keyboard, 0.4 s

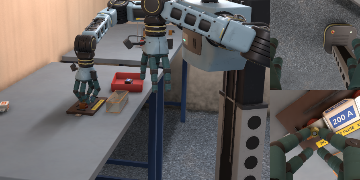R -187 563 1681, 0 100 0, 69 0 72, 11, tips 19 -14 131, 19 13 131, -19 11 131, -19 -11 131. L 58 360 1235, 0 100 0, -24 0 97, 112, tips 19 66 131, 19 -66 131, -19 -66 131, -19 66 131. Base. Camera 1466, 0 30 95, 100 0 0

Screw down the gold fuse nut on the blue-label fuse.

R> a10 f1 s6 e36 x11 thumb 0 10 -5 index 0 -15 -7 middle 0 -13 -6 ring 0 15 -7
